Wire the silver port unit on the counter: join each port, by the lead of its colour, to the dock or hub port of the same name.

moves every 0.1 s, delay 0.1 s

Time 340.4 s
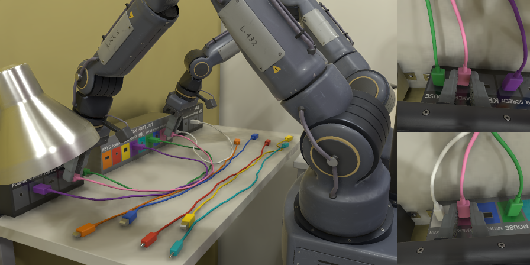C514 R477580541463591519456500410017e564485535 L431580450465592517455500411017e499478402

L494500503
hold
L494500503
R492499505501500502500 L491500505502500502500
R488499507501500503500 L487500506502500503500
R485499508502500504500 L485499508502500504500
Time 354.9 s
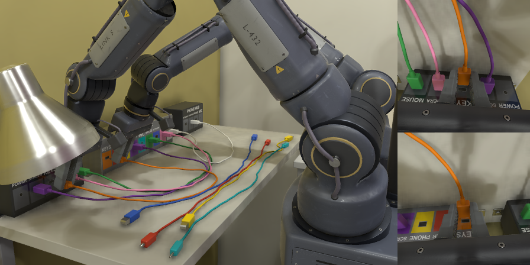C514 R450580480462591519455500411017e533492503 L429580440465592518455500411017e499477395

R493499505 L494499504500500501500
R492499505 L493499505
R493500504500500501500 L494499505
R494499504501500502500 L494499504501501501500
R494499505 L494499504
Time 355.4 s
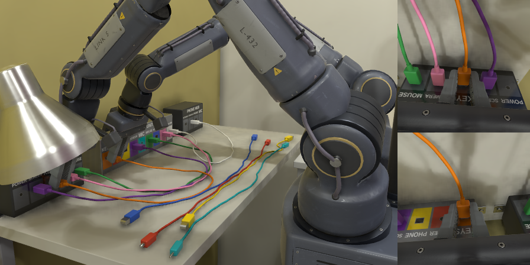C514 R447581482463591519455500411017e532494503 L426580441465592517455500411017e498479396

R494499504 L494499504501500502500
hold
hold
hold
R492498506501500503500 L492499505502500503500
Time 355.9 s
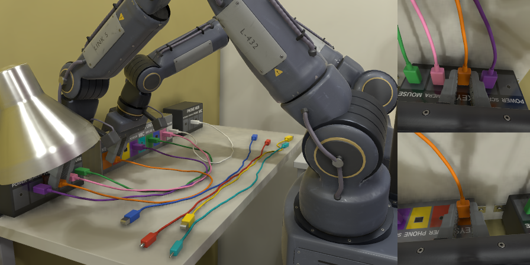C514 R446581482463591519455500411017e532495503 L426580442465592518454500411017e497479396

R488498507501500504500 L488499507502500504500
R486498509 L486498508502500504500
R485498509502500504500 L483498509502500504500
R485498509502500505500 L484498509503500505500
R484498510 L484498509
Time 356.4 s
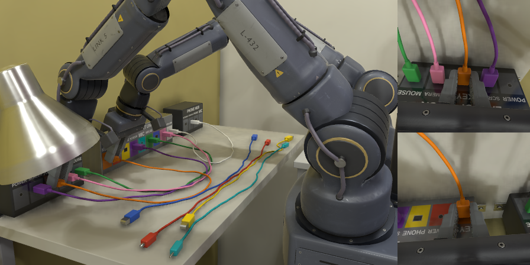C514 R445581482462590520455501411017e531496502 L425580442464592518455500411017e496480397

hold
R485498509 L485498508
R489498507501501504500 L489498506502500503500
R493498505500501503500 L494498504501501502500
R498498503500501502500 L498498502500501501500
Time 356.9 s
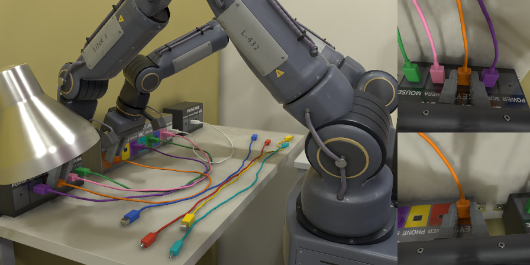C514 R445581482462591519456500410017e531495503 L425580442465592518455500411017e497480397

R502498501500501501500 L502499500500501500500
R503499500 L503499500
R503499500500501500500 L503499499
hold
hold
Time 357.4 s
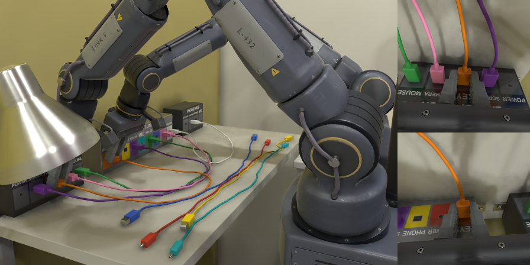C514 R445581482462591519455500411017e532494503 L425580442464592518454500411017e497478396

R503499501500501500510 L503499500499500499510
hold
hold
L504499499500500500500
hold
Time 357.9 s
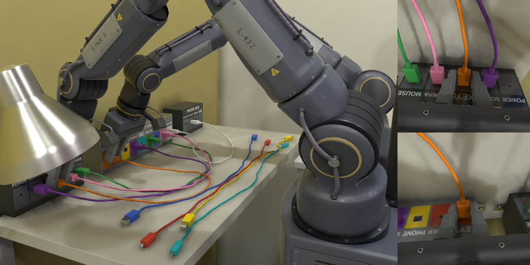C514 R446581482462591519455500411027e532494503 L426580442465592518454500411027e498478396

hold
R501499500
R502495499500501500500 L502495500500499500500
R505490499500504500500 L504491499500497500500
R510484501500508500500 L506485497500493500500
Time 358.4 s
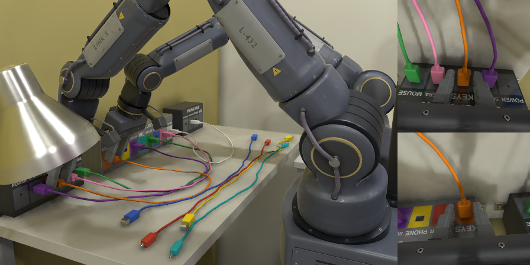C514 R447579482463591520452500412027e533493502 L426579441465592517456500410027e499477396

R516482507500511500500 L508483496500490500500
R524483518500514500500e515484507 L510484495500487501500
R532487528500517500500e520482512 L511488495500485501500
R538491536500519500500 L512491495500483500500
R542493540500519500500 L512493495500482500500
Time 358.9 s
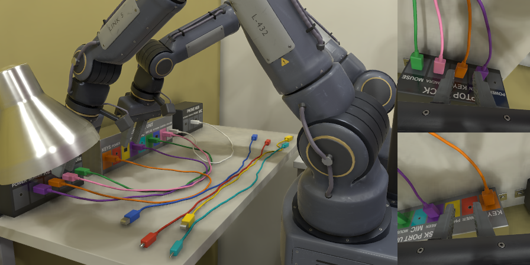C514 R459572492469591529432500427027e541484505 L431572439461592509478500402027e507472399

R544494542500520500500 L513494494499481501500
R544495542500519500500 L513495494499482501500
R543498540500518500500 L513496494500482500500
R544500539500518500500e525488514 L515497493500482500500
R545501538500518499500e525490514 L517499493500482500500e510496509
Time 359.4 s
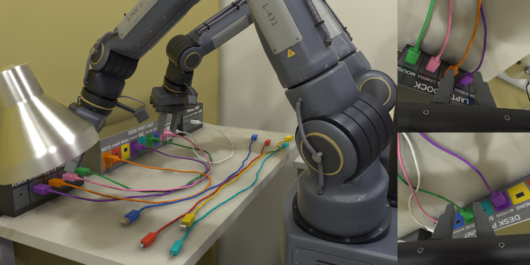C514 R481570513480591537411499454027e556474511 L437570436460591496511500401027e514468406

R546502539500518499500 L519500492500481501500e510496509
R546503538500518500500 L521502490500481501500
R546503538500518500500 L524503490500481500500
R546503538500518500500 L525504489499482500500
R545503537500518500500 L524504489499482500500
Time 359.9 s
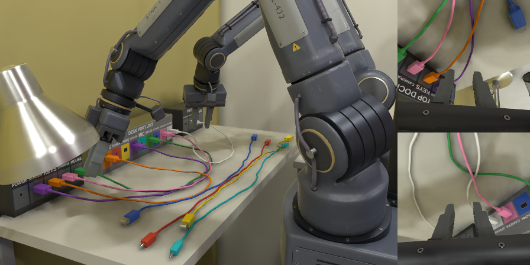C514 R505572533493591541401499484027e570470516 L448571431463591483542500409027e520466410

R545504536500518500500 L524504489500482500500
R543505535500517499500 L523505490500482500500
R543506534501517499500 L523507490500481501500
R541507532501518500500 L522508491499481501500
R539508530500518500500 L520508492500482500500
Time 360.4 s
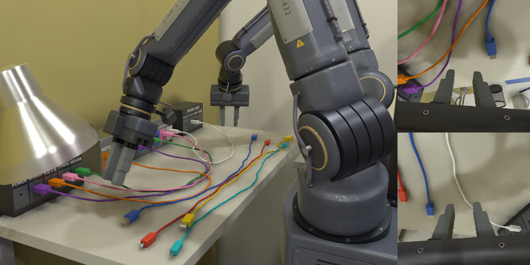C514 R527575551506591542401500515027e579468519 L459575426470591471570500428027e525466416

R537509529500517500500 L518509492500482500500
R536509528500517500500 L518510493500483500500
R533508526500515500500 L516509493499485500500
R526506520500512500500 L513507494500488500500
R517504512501508500500 L509504496500492500500
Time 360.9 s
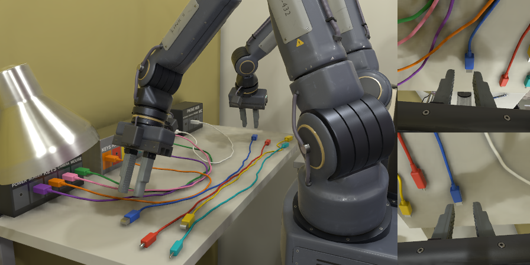C514 R543580565517591538409500542027e583469522 L467579423479591463587500450027e526467421

R508501505 L505502498500496500500
R503499501500501499500
L500500499
R500499499500500500500
hold
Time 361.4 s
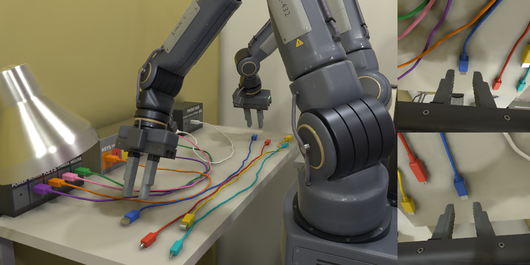C514 R545580566519591538411500545027e583469523 L468580423480590462588500453027e526467422

hold
hold
R500500498
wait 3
R500501497500497500500 L500503497500499500500
R500503495500494500500 L499507495500498500500
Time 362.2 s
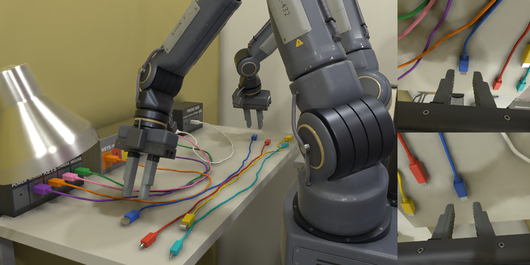C514 R545580566519591538411500545027e583469523 L468580423480590462588500453027e525468422

R499507493500490500500 L498511495
R499511492500488500500e500502503 L498513496501498500500
R500515493500491500500 L499514496
R500516495500495500500 L499513496500499500500
R500513498 L499510498
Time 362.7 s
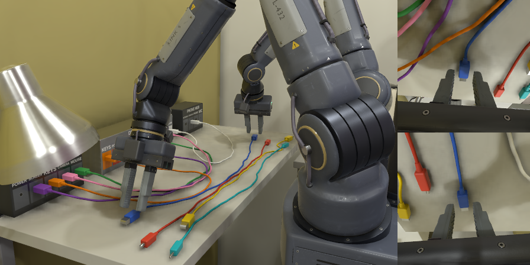C514 R545586563513591540405500530027e581470524 L467586421482591462590500456027e521471426

R500508499 L500507499
R501503499
L501501499
hold
R500499499500500500473 L500500499500500500473
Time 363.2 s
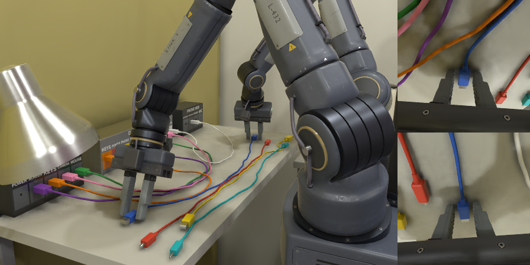C514 R545589563512591540404500529027e579471525 L467589421482591462590500456027e520472428

hold
L501499499
hold
hold
hold
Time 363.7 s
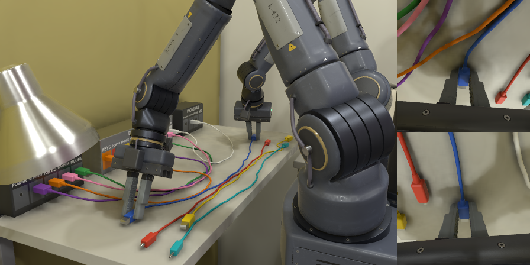C514 R544589563513591540404500529015e579471525 L467589421482591462590500456015e520472428

L500499499
R501495499500498500500 L500495499500502500500
R500489500500496500500 L500489501501506500500
R498482500501492501500 L502480507501511500500
R495479500501488500500 L503476514500514500500
R489480501500485500500 L507477528500517500500
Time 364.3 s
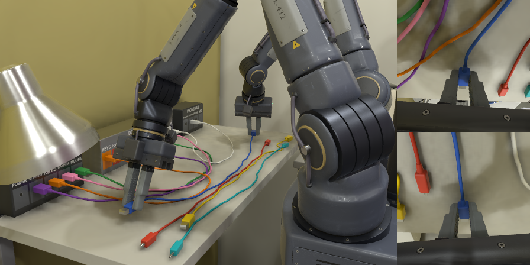C514 R543583563508590542402500519015e585468523 L467582423477591465583500445015e525468422

R483483503500484500500 L509482541500519500500
R480488504500484500500 L511486549500519500500
R478490504500483500500 L512488552500519500500
R477490504500482500500 L514488553501518499500
R476490503500482501500 L514488554501519499500
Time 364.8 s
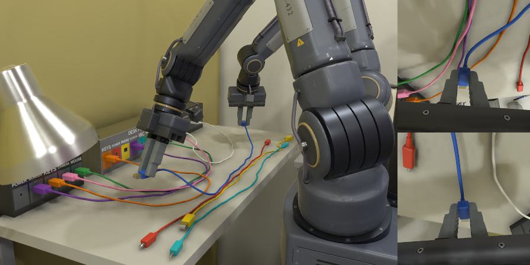C514 R533577565496591542401500489015e588468522 L473575448467591475561500420015e532466424

R476491503500482501500 L513488554501519499500
R477493503500482500500 L512489554500519500500
R479495502500483500500 L510493552500519500500
R479496502501483500500 L508497551501519500500
R479497502501482501500 L505500551501520499500
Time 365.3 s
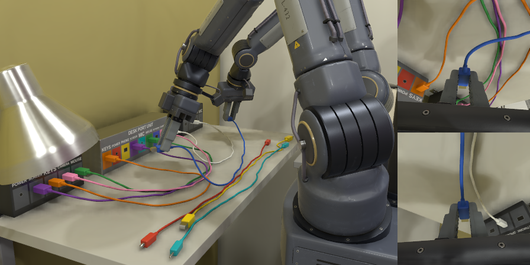C514 R521574567483591539409500459015e587469524 L478570476461591487530500405015e534469431

R479498502500482501500 L503502550501519499500
R480500501500483500500 L502504550501519499500
R481500501500483500500 L502504548501519500500
R481500501500482500500 L502503549501520500500
R481500502500482500500 L502503548500519500500
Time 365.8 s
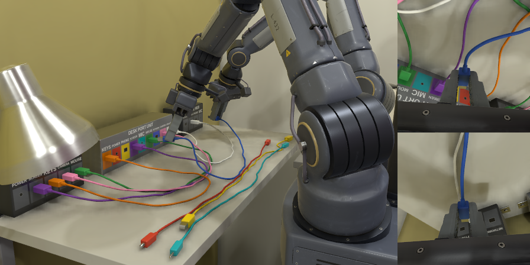C514 R511574568471591531426500432015e586472529 L479572502460592501496500400015e530476441

R481501501500483500500 L503504548500519500500
R481502501500484500500 L502504547501519500500
R483504501500485501500 L501505543501518499500
R485506502501487501500 L498507536501516499500
R486509503501490500500 L495511526501513500500
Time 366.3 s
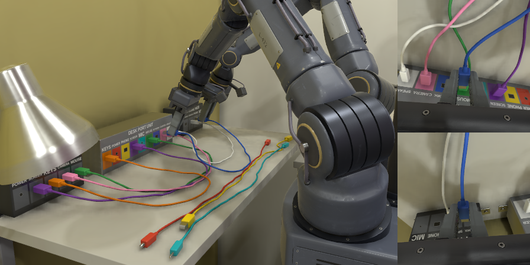C514 R501576570463590522448500415015e584478536 L480575526464592513465500406015e524487451

R488511502500493500500 L492513515501509500500
R492510501500495500500 L493511507500506500500
R495506501 L495508502500504500500
L498503500
R500500500500500500500
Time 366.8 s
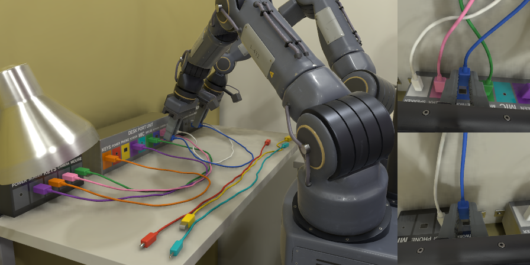C514 R497581571462591519454500411015e580482540 L477581530465592518455500411015e520492453

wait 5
L500499498
hold
hold
hold
R499499499500499500500 L499499499
R497499499 L498499500
R495499501 L495499501501500501500
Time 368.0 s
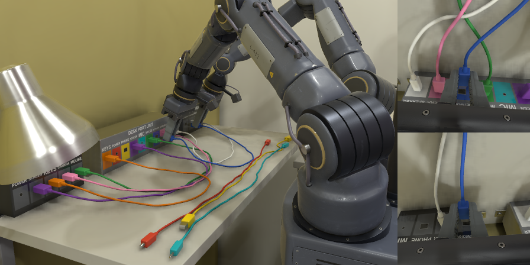C514 R497581572462591519455500411015e580483541 L476580530465592518455500411015e520492453

R494499501 L493499502
R492498503 L491498503
R492498503501500500500 L492499503
R492499503 L493499503
R493499503 L494499502
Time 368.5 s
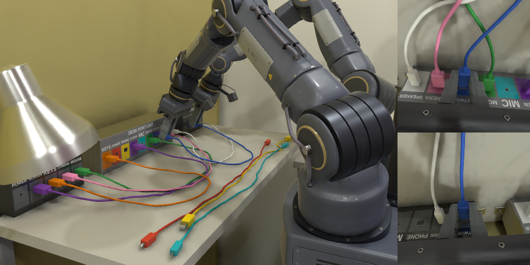C514 R493581573462591519455500411015e578484542 L473580532465592518455500411015e518495454

hold
hold
hold
R492499504501500503500 L493499502501500502500
R488499506502500504500 L489499504502500503500
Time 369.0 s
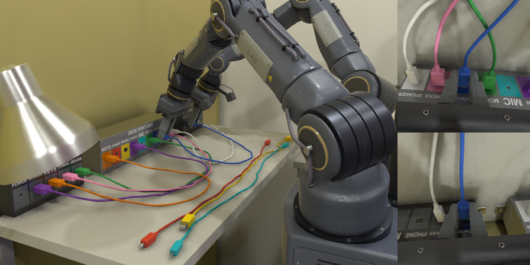C514 R492581573462591518456500410015e577485542 L472580533464592518455500411015e518496455

R486499506502500504500 L487499505502500504500
R485499507503500504500e495506504 L487499505
R483499508 L486499506502500503500
R483499508503500505500 L485498506
hold
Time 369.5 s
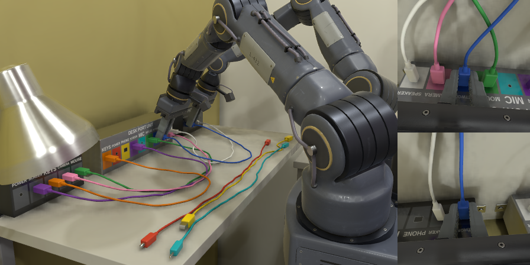C514 R492581574462591519456500410015e576487543 L471580533463591518455499411015e518497456

R484499508 L486498506
R488499506502500504500 L490499504502501502500
R492499504501500503500 L495499502501501501500e498497496
R497499501501500501500 L499499499501500500500
R500499499501500501500 L502499497500500499500
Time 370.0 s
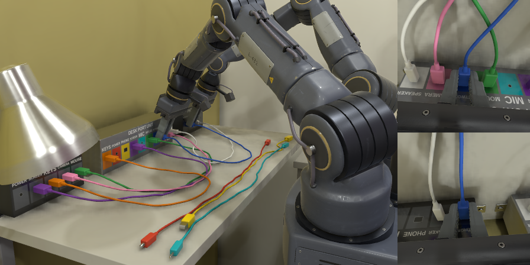C514 R492581574462591518456500410015e577486543 L471580533463591518455500411015e517496455

R501499498501500500500 L503499496
R501499498500500500500 L503499496
hold
L503499496499500499500
hold
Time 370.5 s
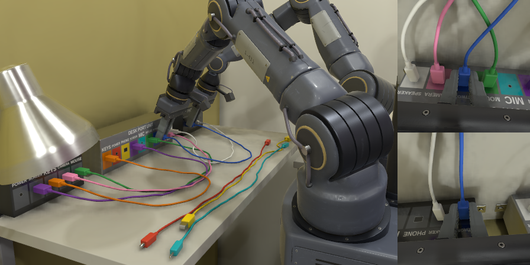C514 R492581574462591519456500410015e578485542 L471580533464591519455500411015e517495454

hold
L501499498500500500500
hold
hold
hold
L501499498
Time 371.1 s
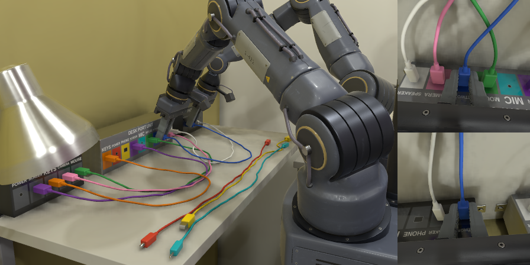C514 R492581574462590519456500410015e578485542 L471580533464591519455500411015e517495454

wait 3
R502499498500500500510 L501499498500500500510
hold
R502499498500500499500
hold
hold
R501498499500501500500 L501497499500499500500
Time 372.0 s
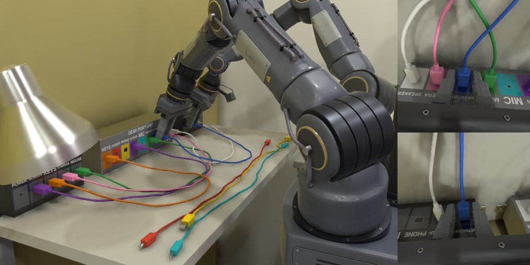C514 R493581573463591519456500410025e578485542 L471580533464591518455500411025e517495454

R502494498500502500500 L504494497500497500500
R505489497500504500500 L507488493500494500500
R507485496500507500500 L507483488500491500500
R510484495500510500500 L505482478500488500500
R512485494500512500500 L503484466500485500497
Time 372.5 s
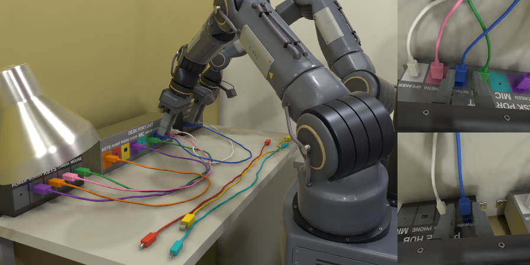C514 R495576573464591522447500415025e579481538 L473574528462592514466500406025e521490452

R515488494500513500500 L500489454500483500500
R517491493500514500497 L499491447500482500500
R519492493501516500500 L499494443500482500500
R519493492501516500500 L499495442500482500500
R520494492500516500500 L499496442499482500500
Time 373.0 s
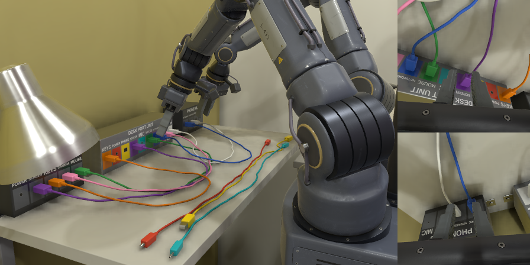C514 R504571570471591531427500431022e582474530 L473571503460591502496501400022e526477440

R521495492500516500500 L500497442499483500500
R522496492500516500500 L502499443499483501500
R524498490500517500500 L502501442500483501500
R525500489500517500500 L502502444500484500500
R527502487500516500500 L502503443499484500500
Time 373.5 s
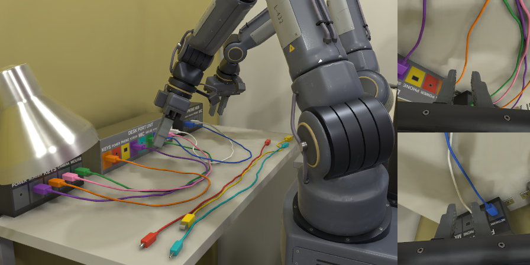C514 R515570566481591538410500456022e585469524 L473571473460591490526501403022e531468428

R529503487500516500500 L503503444499484500500
R530503487500516500500 L503502444500484500500
R530503487500516499500 L503502443500483500500
R529503487500516499500 L503503443500483501500
R529504487500517500500 L503504444499483501500
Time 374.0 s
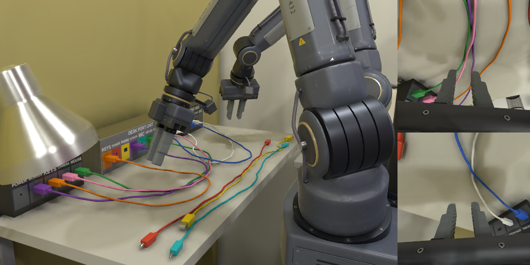C514 R530572559493591542402500483022e590466519 L474572444465591479553501415022e534463417

R528505488500517500500 L503504447499484500500e498495481
R528506488500517500500 L504505448499484500500
R526507488500516500500 L503507450500483500500
R525508489500516500500 L503509452500483500500
R524509490500516500500 L503509454499484500500
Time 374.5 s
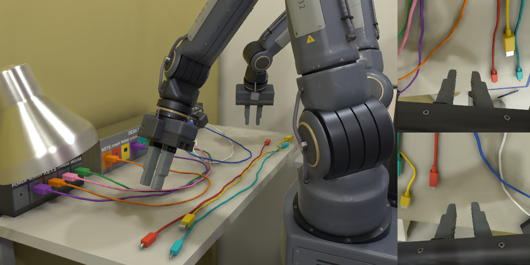C514 R544576553505590542401500512022e592465517 L476576418473591469576500435022e532462409

R522509490500515500500 L504508456499485500500
R520508490500514500500 L504507458499485500500
R517506492500511500500 L503506465500487501500
R512505494500508500500 L502504476500491501500
R508503497500505500500 L502502486500495500500
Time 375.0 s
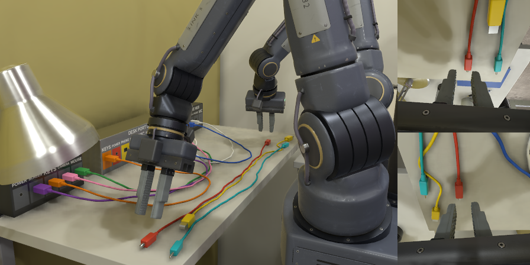C514 R553580549514590540406500533022e592465517 L477580400480591463589500454022e530462406

hold
R501499499
hold
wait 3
L500500500
hold
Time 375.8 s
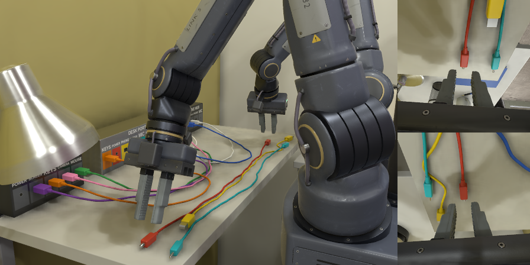C514 R553580549515590540406500535022e592465517 L477580399481591462589500455022e530462406

hold
R501501500 L501500500
R500505499500501500500 L501505500
R499510499 L501511500
R499516499500502500500 L501517500
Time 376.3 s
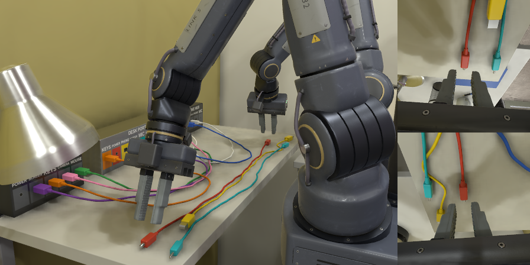C514 R553581549515590540407500536022e589465518 L477581399481591462589500455022e528463409

R499520499e480509511 L501520500500499500500
R500517499e484508509 L501516500
R501510499499501500500 L501510499
R501503499
L501501499
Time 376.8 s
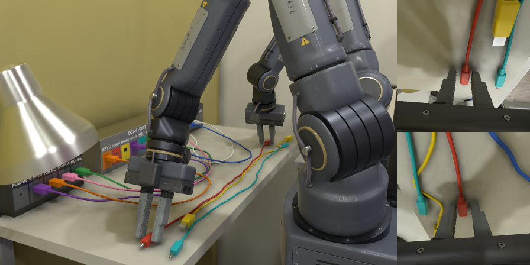C514 R553589549516591539408500538022e582468521 L477589399482591462590500456022e524466416

hold
R501500500501500500478 L500500500500500500478
hold
hold
R500499499
